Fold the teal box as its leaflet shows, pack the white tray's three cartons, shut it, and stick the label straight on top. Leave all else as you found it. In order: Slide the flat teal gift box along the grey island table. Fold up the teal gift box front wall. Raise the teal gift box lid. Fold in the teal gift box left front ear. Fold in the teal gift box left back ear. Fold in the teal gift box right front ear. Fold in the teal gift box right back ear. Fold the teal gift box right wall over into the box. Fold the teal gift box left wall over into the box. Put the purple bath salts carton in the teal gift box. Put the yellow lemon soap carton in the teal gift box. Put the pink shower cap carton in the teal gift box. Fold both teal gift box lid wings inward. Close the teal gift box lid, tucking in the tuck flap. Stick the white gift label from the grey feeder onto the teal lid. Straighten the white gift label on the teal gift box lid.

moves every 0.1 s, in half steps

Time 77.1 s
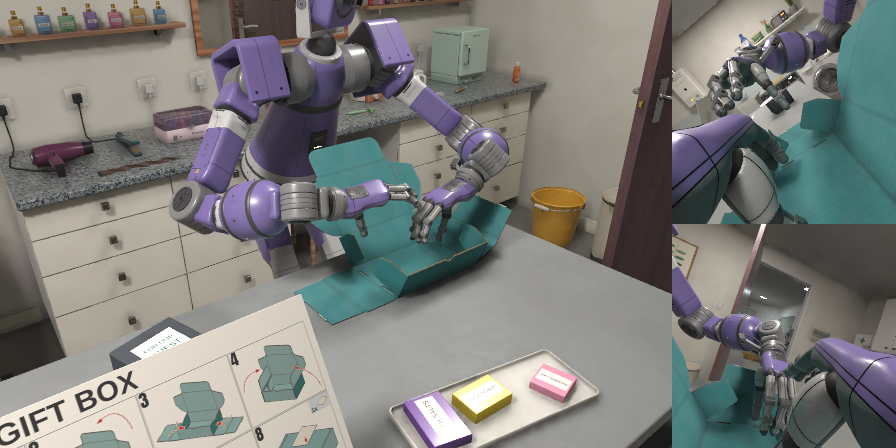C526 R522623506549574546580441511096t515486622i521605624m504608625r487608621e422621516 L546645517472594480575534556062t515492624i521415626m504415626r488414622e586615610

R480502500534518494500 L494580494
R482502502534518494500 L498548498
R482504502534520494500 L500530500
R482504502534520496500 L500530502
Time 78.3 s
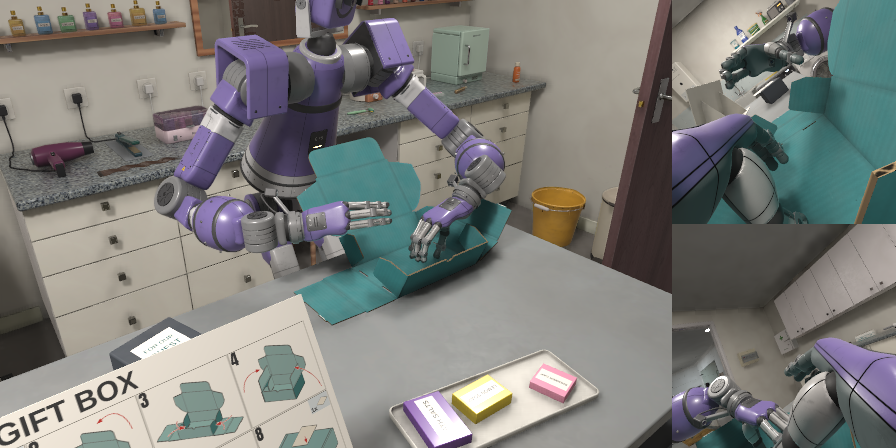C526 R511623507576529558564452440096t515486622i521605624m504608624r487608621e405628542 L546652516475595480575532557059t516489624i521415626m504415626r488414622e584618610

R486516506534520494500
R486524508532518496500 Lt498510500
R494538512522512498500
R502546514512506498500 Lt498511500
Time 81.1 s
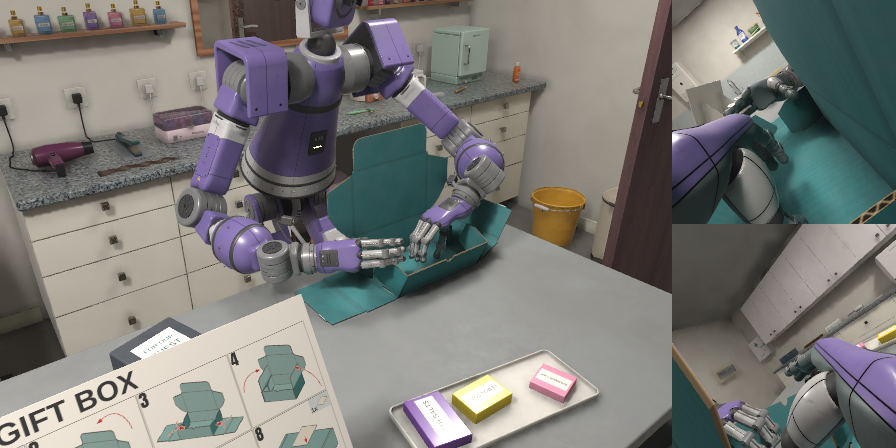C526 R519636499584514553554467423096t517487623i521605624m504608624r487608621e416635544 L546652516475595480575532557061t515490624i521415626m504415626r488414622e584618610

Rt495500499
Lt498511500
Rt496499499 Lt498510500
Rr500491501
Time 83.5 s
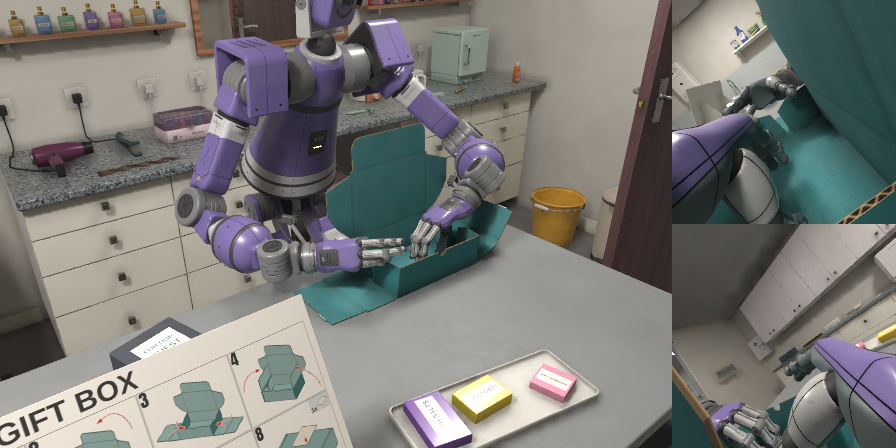C526 R519636499583514553555468423096t517485622i521605624m504608624r488565624e415635544 L546653516475595480575532557059t515489623i521415626m504415626r488414622e584618610

hold
Lt498508502
hold
hold
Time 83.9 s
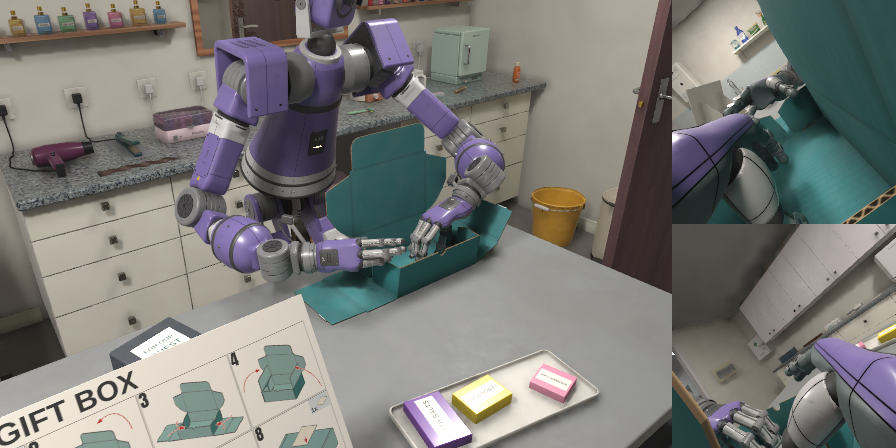C526 R519636499583514553555468423096t517485622i521605624m504608624r488565624e415635544 L546652516475595480575532557059t515489625i521415626m504415626r488414622e584618610

Lt498509500
L494512500
L490480498t498510500
L496442500
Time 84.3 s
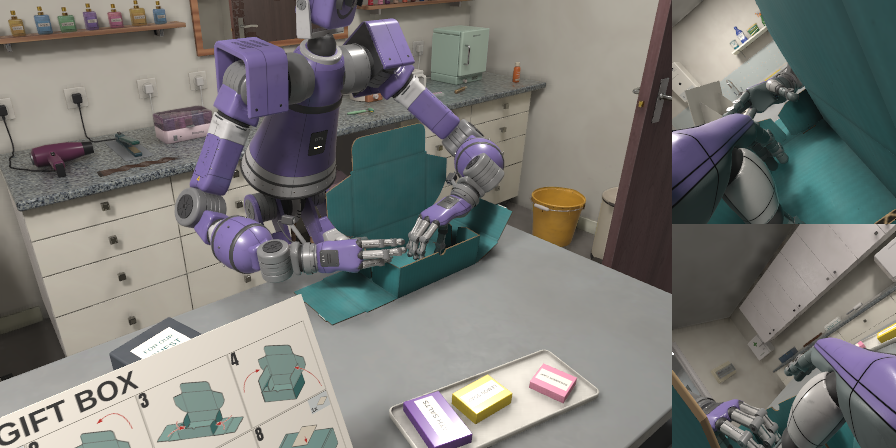C526 R519636498583514553555468423096t517485622i521605624m504608624r489564624e415635544 L545650516474595480575532557067t514497625i521415626m504415626r488414622e584618609

L510406506496500506500t501501500
L530402524494500508500t501495500
L547414541492500512500
L561436553490500514500t501496500
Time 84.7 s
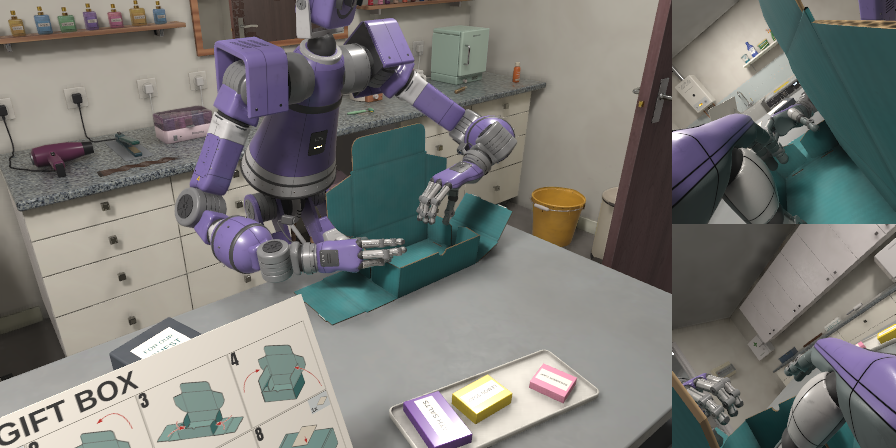C526 R519636498583514553555468423096t517484621i521605624m504608624r489564624e415635544 L552630522469592476573540556064t514494625i521415626m504415626r488414622e589612614

L571452561490500516500e521474572
L579468567490500516500
L583482569490500514500
L587490569490500514500
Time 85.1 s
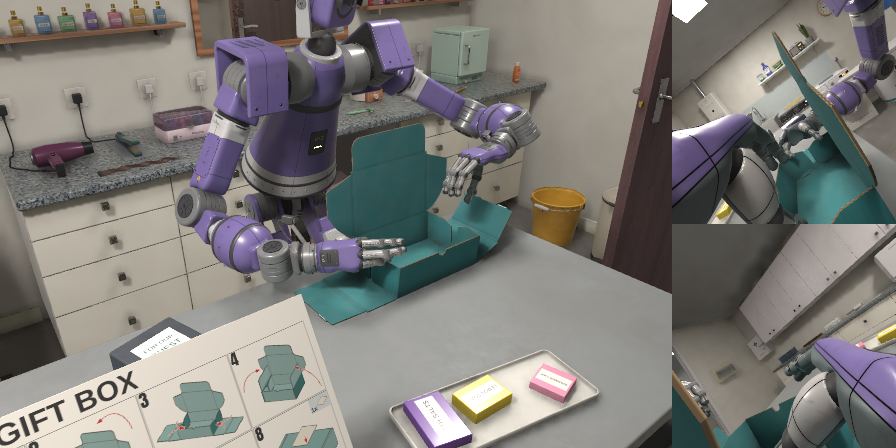C526 R519636498583514553555468423096t517484621i521605624m504608624r488564624e415634544 L566624534461587469569550552063t515492625i521415626m504415626r488414622e592607630

L587494569492502514500
L587498569492502514500
L585506569492500514500e499486538
L583524569494500512500e498490530
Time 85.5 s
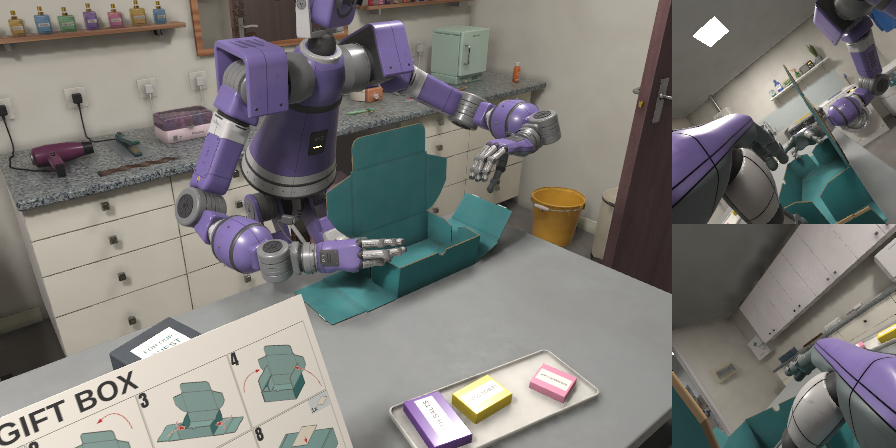C526 R519636498583514553555468423096t517484621i521605624m504608624r488564624e415634544 L583623549452580463564560548063t515492625i521415626m504415626r488414622e592605640

L577544565496500510500e496500514
L561568553496502506500e492514500
L532590532e488526488
L508596514e486530484
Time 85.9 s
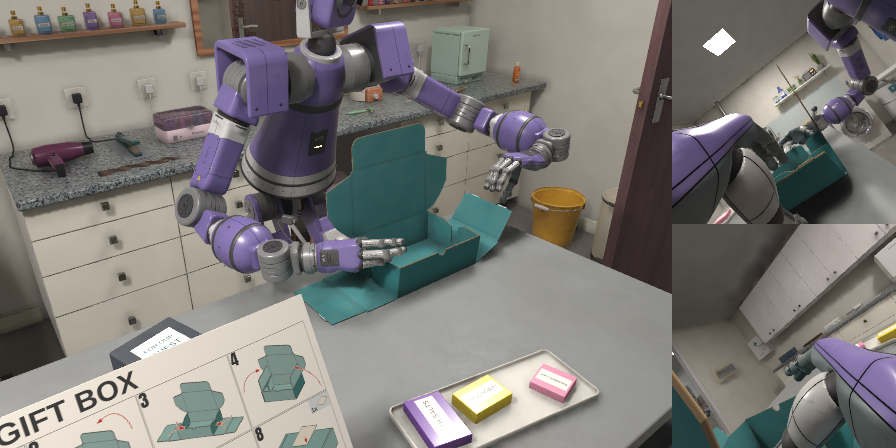C526 R519636498583514553555468423096t517484621i521605624m504608624r488564624e415634544 L595637560448576460561565545063t515492625i521415626m504415626r488414622e590607641

L494582504
L490554500
L494526498
L500506498502500498500
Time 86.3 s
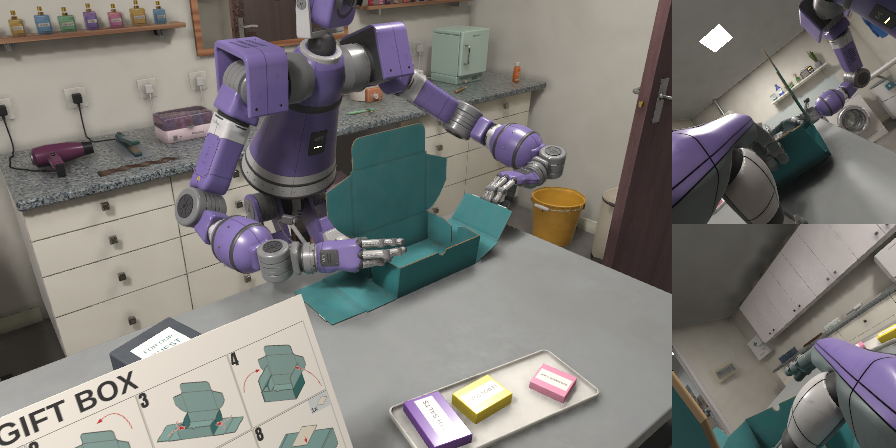C526 R519636498583514553555468423096t517484621i521605624m504608624r489564624e415634544 L594647560448576461561565546063t515492625i521415626m504415626r488414622e588611639

hold
L500500500
L490504492498500504500
L472506480494500510500
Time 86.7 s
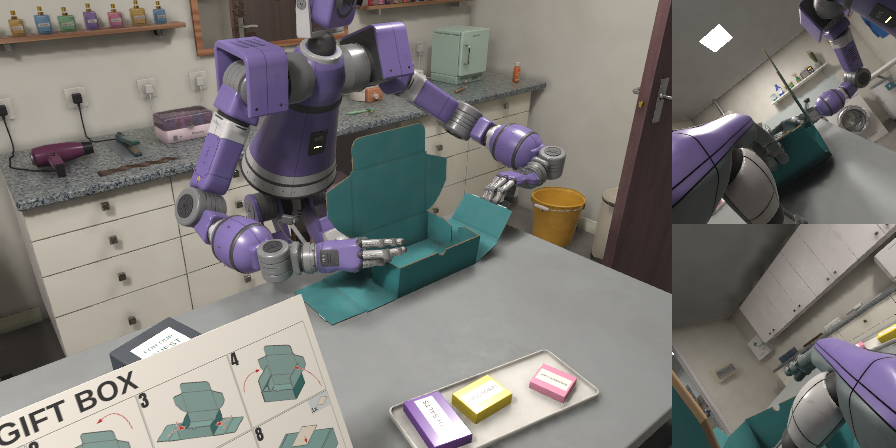C526 R519636498583514553555468423096t517484621i521605624m504608624r489564624e415634544 L593647560448576461561565545063t515492625i521415626m504415626r488414622e588611639

L452496465492500512500
L437474457494500508500
L433458453496500506500
L435456455m500499500e496504504
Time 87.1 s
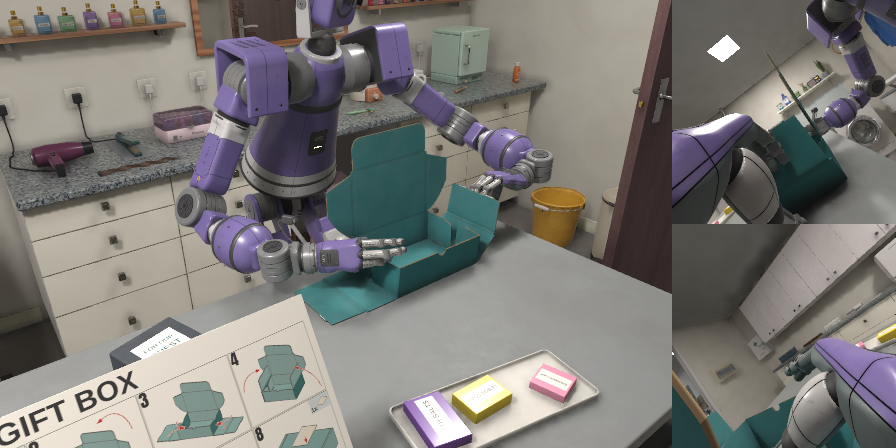C526 R519636498583514553555468423096t517484621i521605624m504608624r489564624e415634544 L581642551444571458557571542062t515492625i521415626m504415626r488414622e585615638

L437464455498500504500e496504498
L439474457e494508492
L443488461i500498500e492514488
L447498463i500497499
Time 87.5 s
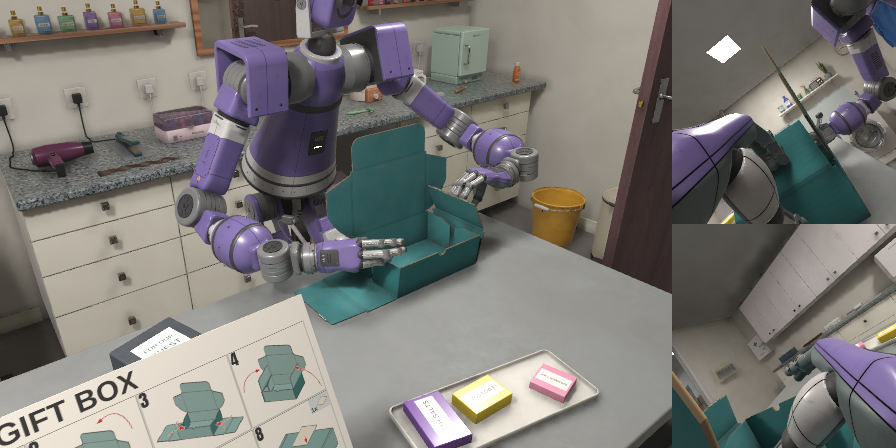C526 R519636498583514553555468423096t517484621i521605624m504608624r489564624e415634544 L569636542442570457556572542062t515492625i521416626m504414626r488414622e584617637

L450504465502500496500
L452506465508500488500
L456512469514500480500
L466516478518500474500i500501500
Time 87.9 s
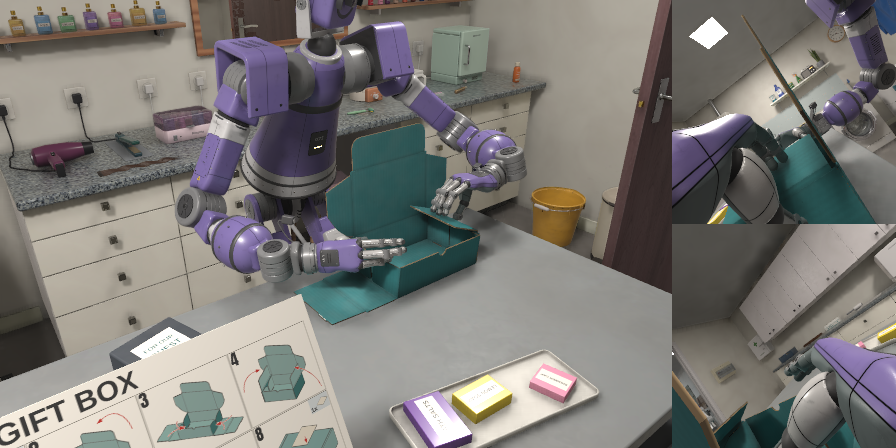C526 R519636498583514553555468423096t517484621i521605624m504608624r489564624e415635544 L558638535449578463562563547063t515492625i521413625m504415625r488414622e584618633

L476518484520502470500
L484516488520502470500
L490514492516500476500
hold
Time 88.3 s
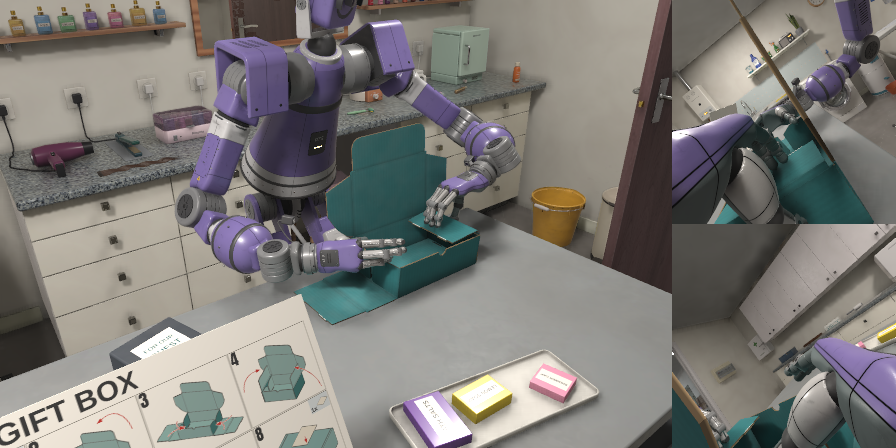C526 R519636498583514553555468423096t517484621i521605624m504608624r489564624e415635544 L556642533465590473572544553063t515492625i521414625m504414625r488414622e588614629

hold
hold
hold
L498508498510502488500t500497500i500506501r500505500
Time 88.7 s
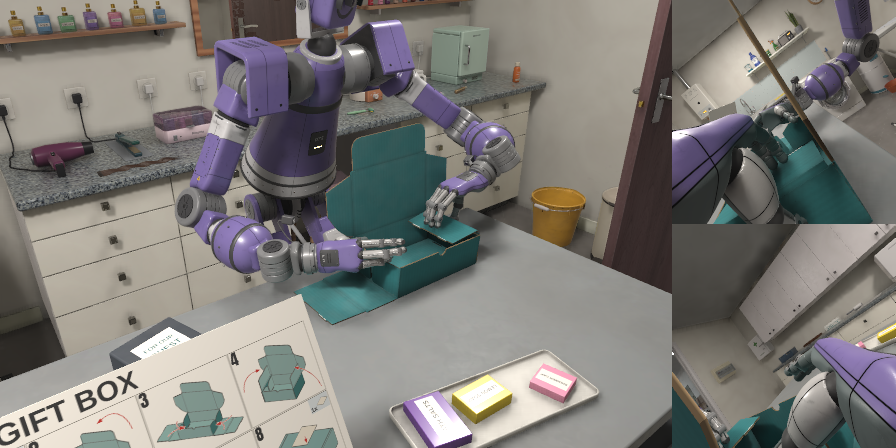C526 R519636498583514553555468423096t517484621i521605624m504608624r489564624e415635544 L556642533465590473572544553063t515492625i521414625m504413625r488414622e588614629

L494516496516502478500
L494518496520502472500i500501500r500505500e516478472
L496516498520502472500t500497500r500505500
L500514498522502476500r500505500
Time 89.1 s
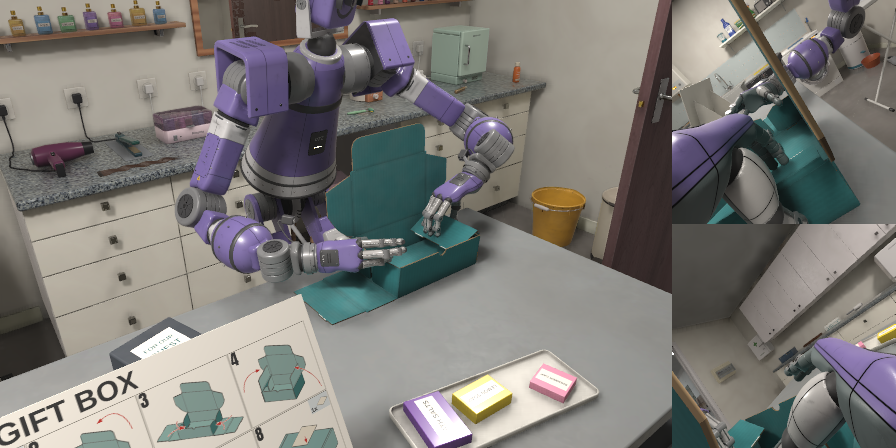C526 R519636498583514553555468423096t517484621i521605624m504608624r489564624e415634544 L556645533483598488580521557058t515488625i521417625m504414625r488421622e591610623

L502514498526502482500t500497500r500505500
L504514496530502490500t500497500i500499500r500499500
L506512496534502498500t500496500
L508510496536504504500
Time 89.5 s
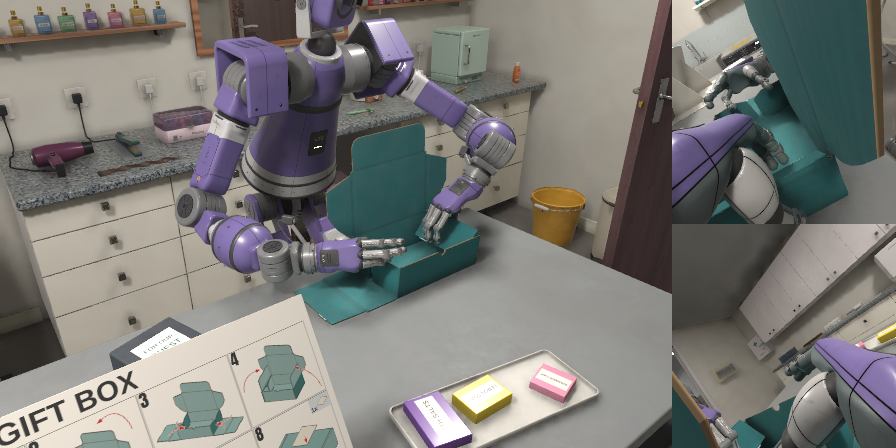C526 R519636498583514553555468423096t517484621i521605624m504608624r489564624e415634544 L557648533487599510581504558055t515485625i521416625m504414625r488421622e592609614

L508510498538504511500t500496500
L510508498536502516500t500496500
L510508498534500520500t500496500
L512508498532500522500t500496500
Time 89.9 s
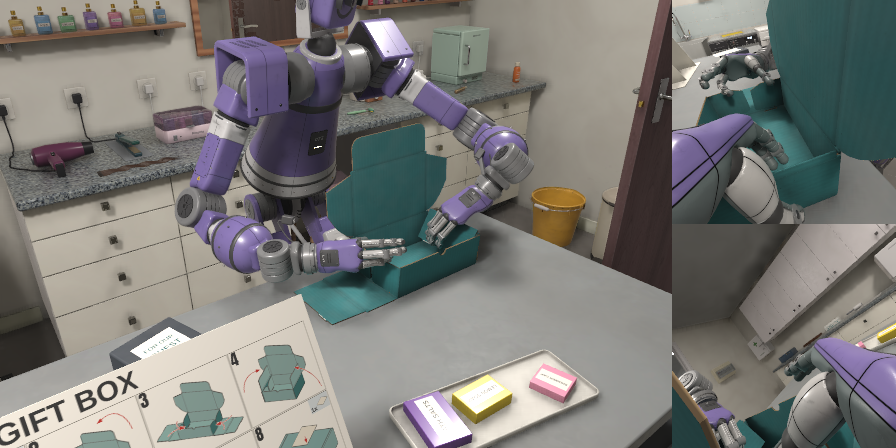C526 R519636498583514553555468423096t517484621i521605624m504608624r489564624e415634544 L558649534475590535582500558050t515480625i521416625m504414625r488420622e590608603

L510508500530500520500t500496500
L506504500520500512500t500496500
L502502500t500496500
Lt499496499
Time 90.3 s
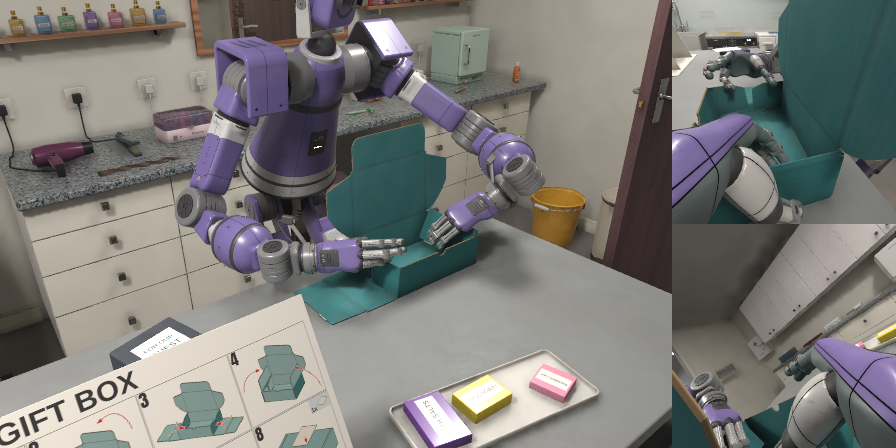C526 R519636498583514553555468423096t517484621i521605624m504608624r489564624e415634544 L559649534468584545582500558046t516475625i521416625m504414625r488419622e587608597

Lt499495499
hold
Lt500498500r500501500
Lt500499500
Lt500499500
Lt500498500r500501500
Lr500501500
Lr500501500
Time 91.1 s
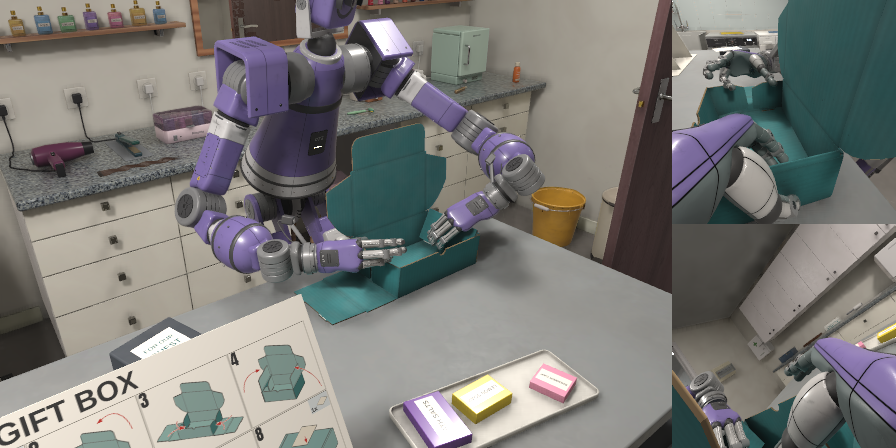C526 R519636498583514553555468423096t517484621i521605624m504608624r489564624e415634544 L559649535468584544582500558040t515469624i521416625m504414625r488419621e588608597

Lt500499500r500501500
Lt500499500r500500501
Lt500499500r500500501
Lt500499500
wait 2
Lt500498499i500504500m500502500r500501499
Lt502481493i499514499m500507499r500503499
Lt504467484i499523497m500512498r500506499
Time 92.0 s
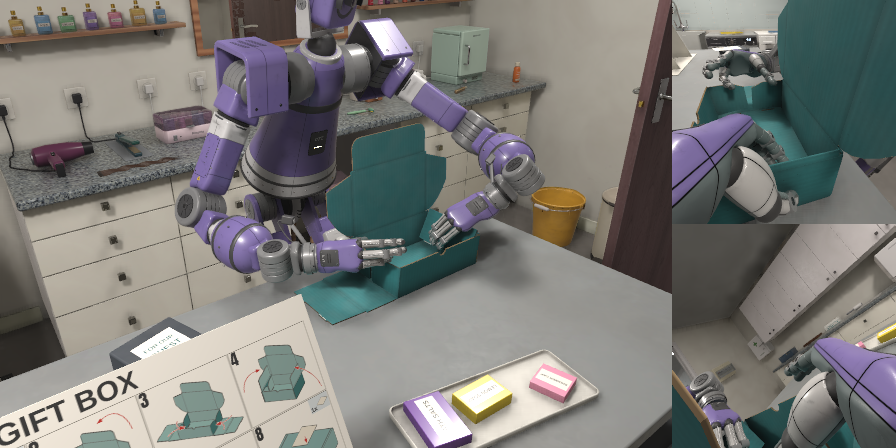C526 R519636498583514553555468423096t517484621i521605624m504608624r489564624e415634544 L559650535469584545582500558027t516463623i521424625m504419625r488418621e588608597

Lt505464480i499522495m500512497
Lt504468482i500521494m500511497r500508499
Lt502475487i500523494m500510498r500508499
Li500522494r500507499
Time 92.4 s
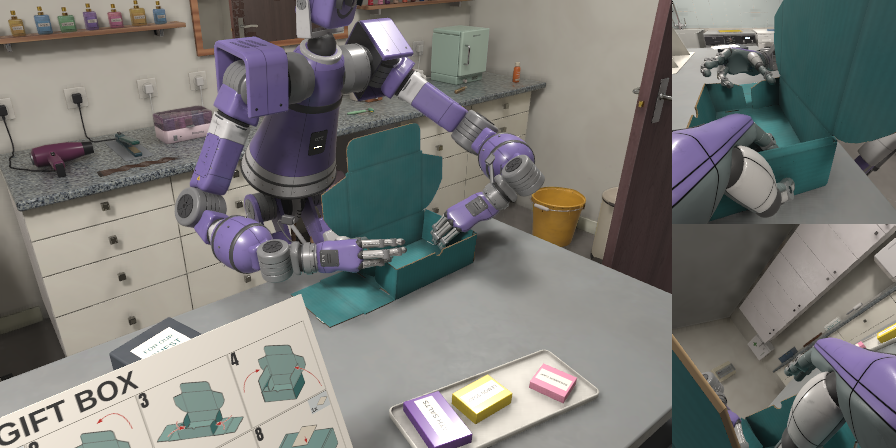C526 R519636498583514553555468423096t517484621i521605624m504608624r488565624e415634544 L559650535469584545582499557011t518454619i520429624m504427623r488426621e588608597

Lt502474486i500522493m500507499r500506500
Lt501473485m500507498
Li500522492r500505500
Lm501507498r501505499
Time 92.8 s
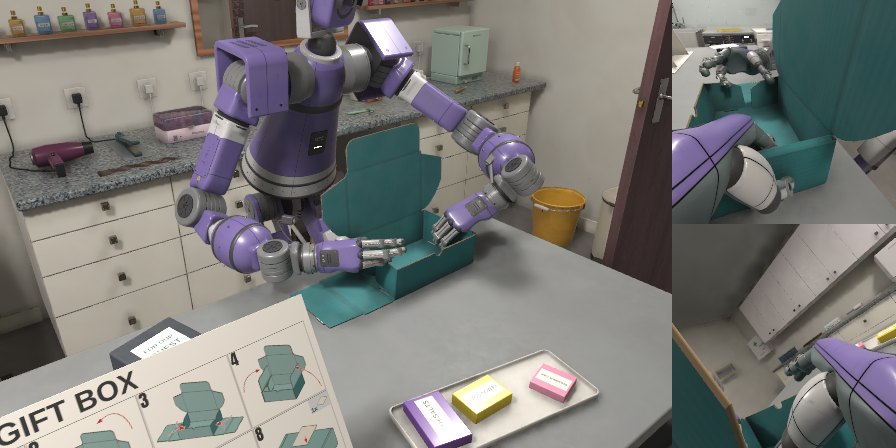C526 R519636498583514553555468423096t517484621i521605624m504608624r488565625e415634544 L559650535470584545582499557006t518452620i520431625m504430624r487430621e588608597

Lr501506499
Lr500504499
Lt500475485m500505498r500502499
Lt500475486r500500499
Lr500501500
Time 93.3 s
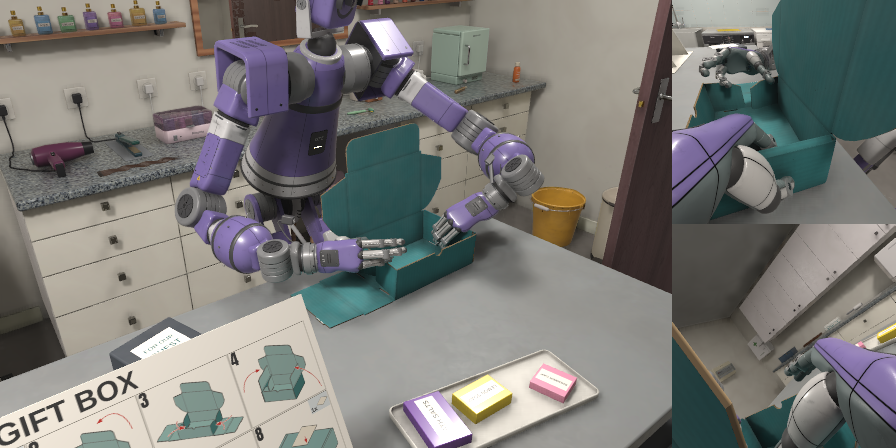C526 R519636498583514553555468423096t517484621i521605624m504608624r488565625e415634544 L559650535470584545583499556005t518451620i520432625m504431623r488431621e588608597

Lt499476486r500505499
hold
Lr500502500
Lr501500500
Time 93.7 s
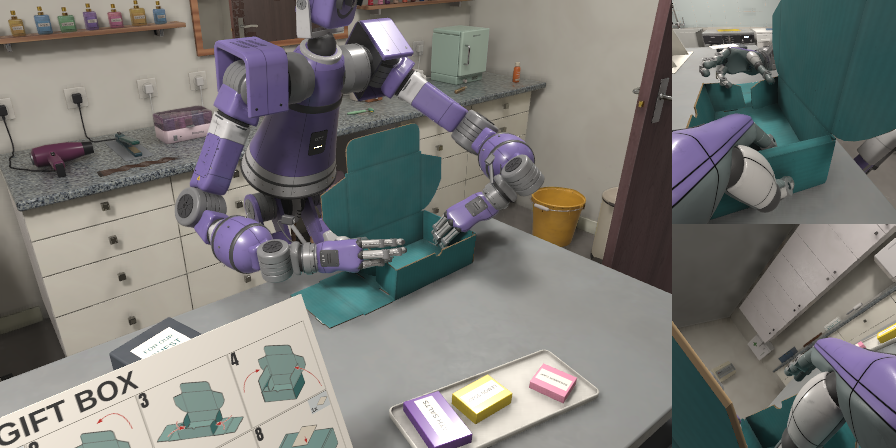C526 R519636498583514553555468423096t517484621i521605624m504608624r488565625e415634544 L559650535470584545582499557004t517451620i520432625m504431623r488431621e588608597

hold
Lt499477486
Li500521492r500502499
Lt499475485i500523491m500506498r500506498
Lt498475486
hold
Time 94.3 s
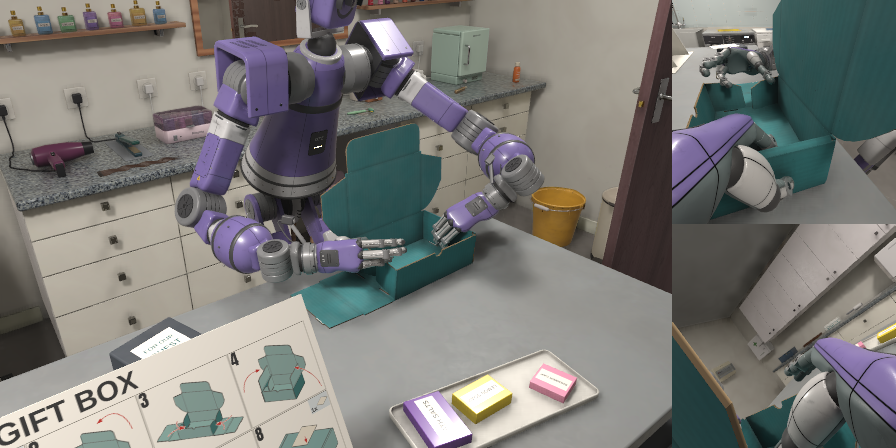C526 R519636498583514553555468423096t517484621i521605624m504608624r488565625e415634544 L559650535470584545582499557004t517451620i521433624m504432623r488433621e588608597

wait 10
Lt497475485
hold
hold
hold
Lt497476486
hold
hold
L500500498506496510500t495482490i500519493m501503499
L502504500514496516500t494486493i500516494m501502500r500503499
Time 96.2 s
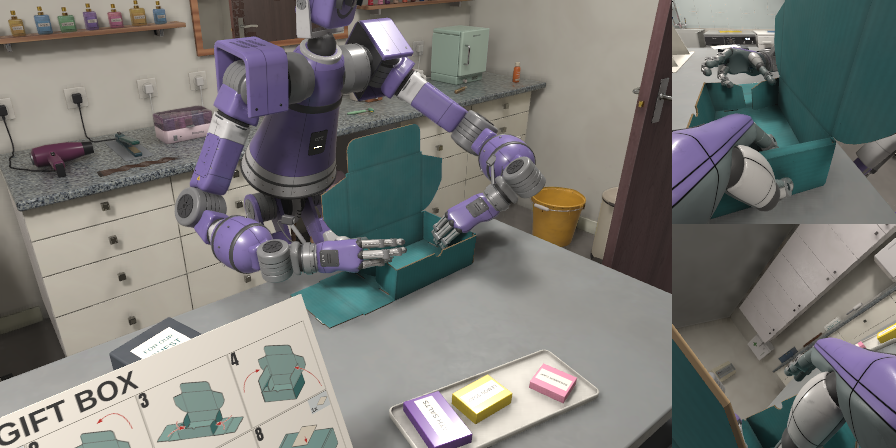C526 R519636498583514553555468423096t517484621i521605624m504608624r488565625e415634544 L559650535467582547582500557004t515452621i521433624m504432623r488433620e587608596

R500506502500500498500 L502506500520496520500t494488494i500514495m501501500
L504510502520494518500t496489495i499511496m500499500r500502500
L504524504516494512500t499490496i500508498m499499500r501500500
L506536504t506486494i500504499r500499501
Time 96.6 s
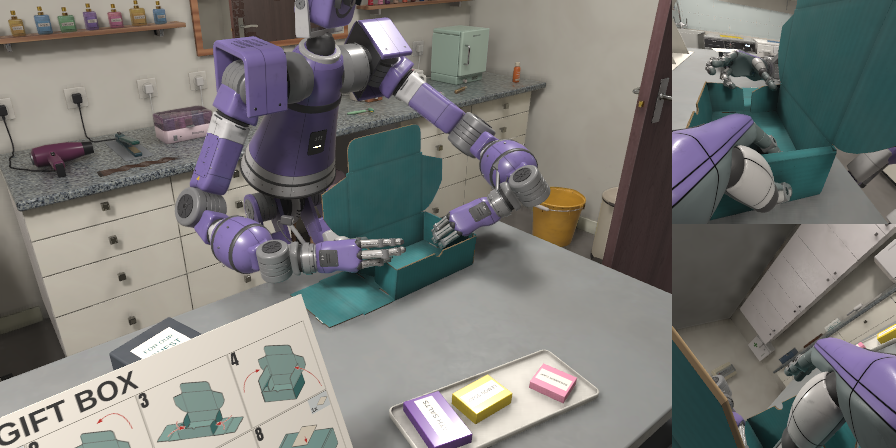C526 R519636498584514553554468423096t517485622i521605624m504608624r488565625e416635544 L559650535461576552582503557007t512455623i521436624m504432623r488434620e585608592

L506538504t505487495i500502500m500499501
L506534506t503489495m500498501
Li499502499
Lt501490496r500499500
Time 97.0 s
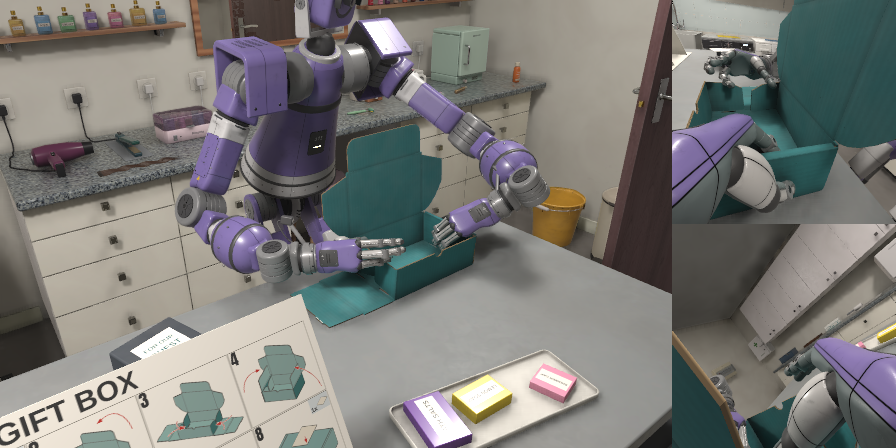C526 R519636499584514553555468423096t517485622i521605624m504608624r488565625e416635544 L559650535462577551583503556008t516455622i521434624m504430624r488434621e585609592

R504502500t498503501i500497501m500498501r499516500 L504526508t501485494i500505499m500501500
R506488500t498508503i500495501m500492501r499533497 L504510506t503473485i500513496m500505498r500501500
R500470498t498510502i500495501m500490501 L504492506t505467479i500517494m500508497r500504499
R468462476i500498500m500495500 L504490506i499519493
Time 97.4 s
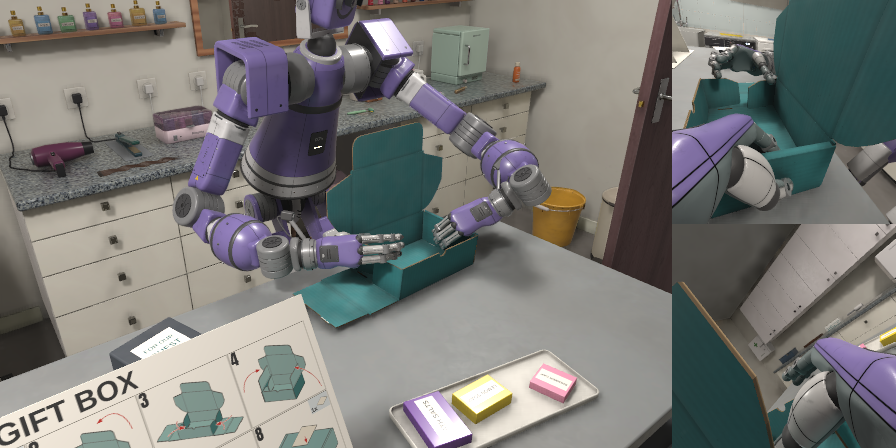C526 R519632498583514553555468423089t516494625i521596627m504599626r487596622e414634543 L560649535461575553581502558004t516451621i521432624m504432624r488433621e585609593

R433468453t499502500i500502499m500497500 Lt505469480i499521493m500507498r500505499
R417482443494498498500t500501500e472474480 Lt504472483i499520493
R423496447486494498500 Lt505471482i500521493
R443504461476488498500t500501500 L504502502t505469480i500522492
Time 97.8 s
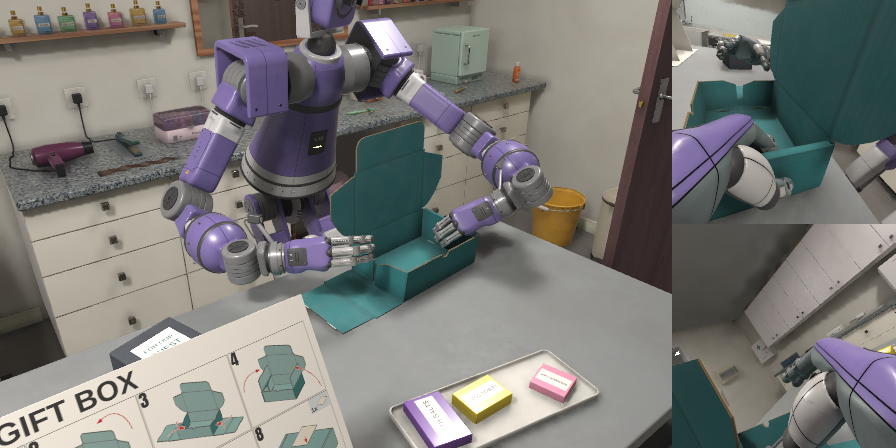C526 R504629488583516554556464425086t515496624i520595627m504598625r487598622e409629539 L559648536458573554580502559004t515451621i520432624m504433624r487434621e585608592

R464506478470484498500t500507501i500505499m500498500 L506502504502500502500t505468480i500523492m501508498r501505499
R476508486466484498500t500522502i500496501m500494500 L510502506
R482508490464484498500t500499500i501503498m499500500 L510502506
R484508492464482498500 L510502506
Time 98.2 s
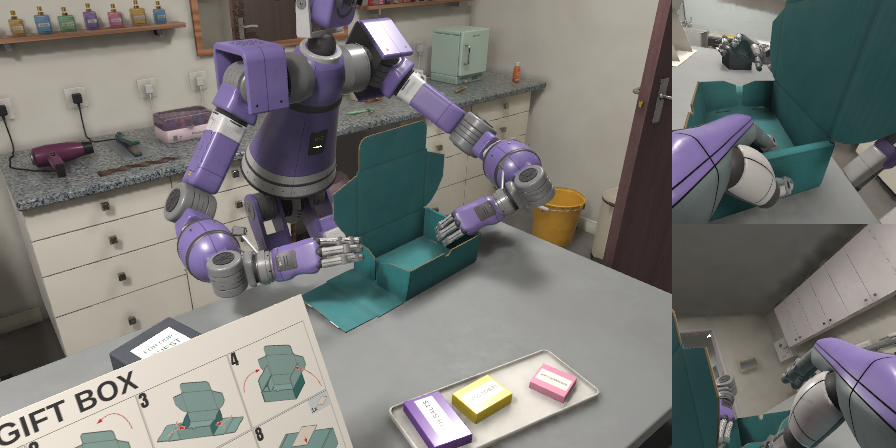C526 R497631484576529558563445445075t515505626i521595627m504595626r487598622e412628534 L561648537458573554581503559003t516451622i521432625m504433624r488434621e585608593

R486506494464482498500i500505498 L510502506
R486506494464484498500t500495499 L510502506502502500500
R486506496464484498500 L510504506
R486508496464482498500 L506516504
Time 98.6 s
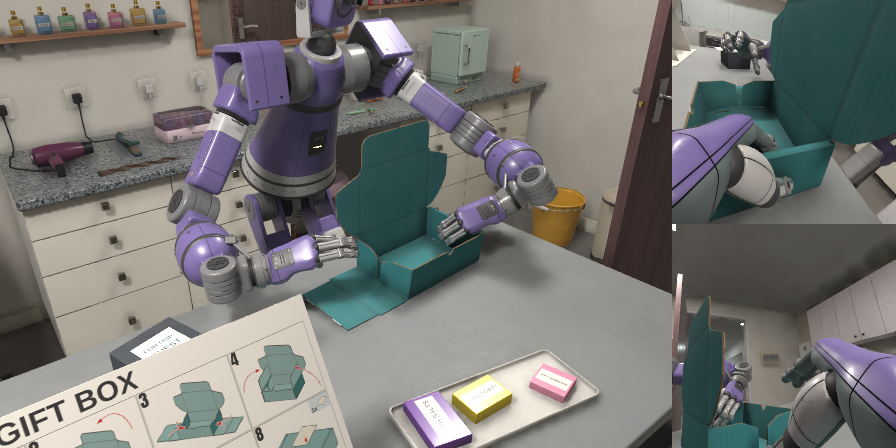C526 R494633483570542558566432470085t515496625i520595627m504597625r487598622e416627528 L563649538459573554581503558003t516451622i521432625m504433624r488434621e586608593

R488508494464482498500t500510501i500503499m500497500 L502526502
R488508494466484498500t501521502i500497501m501494500 L502526502
R488508494466484498500t501523501i500495501m501494500 Lt505468478i499522492m500508497r500504499
R488508492464484498500t500490499i501504498m500503500 L504520502510498504500
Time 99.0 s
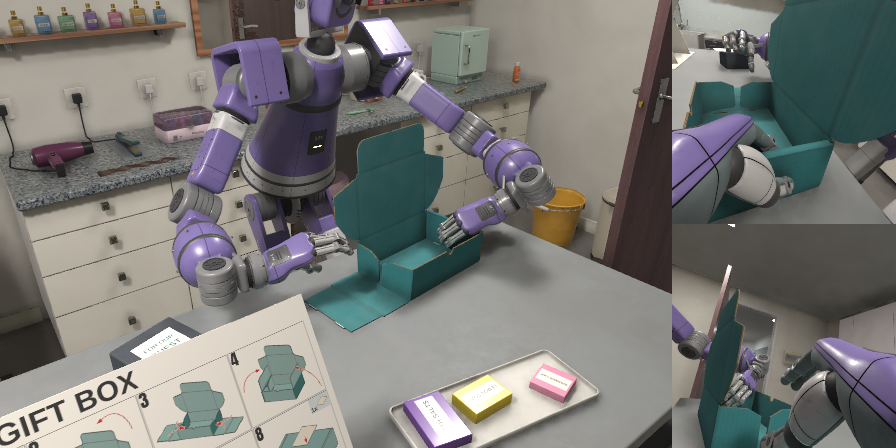C526 R491635482565555553566425496060t516516626i520591628m504592625r487598622e419624522 L563650538460576552582503558003t516451622i520432625m504433624r488435621e586608594

R488508492464484498500t499482498i501506497m500506500
R488508494464484498500
R488510494464482498500
R488512494466482498500
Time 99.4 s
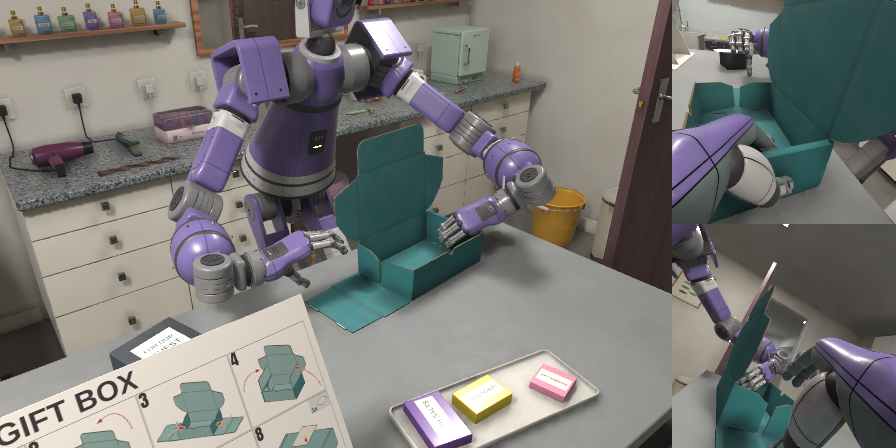C526 R487637481560566545563426524086t515497624i521598625m504598625r487598622e420622518 L563650537460576551582504557003t516450621i520432625m504433624r488435621e586608594

R490518494468484498500
R492530496476488500500
R496540496484494500500e502496494
R500530496
